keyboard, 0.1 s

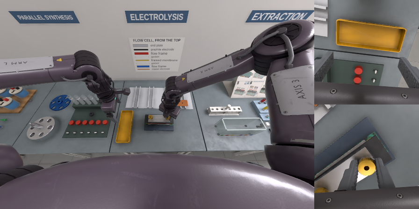R 69 604 290, 0 100 0, 84 0 -54, 29. L -213 491 275, 0 100 0, 6 0 -100, 110. Base. Head 0 57. Camera 1548, 0 84 54, 100 0 0

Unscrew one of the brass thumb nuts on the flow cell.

R> z15
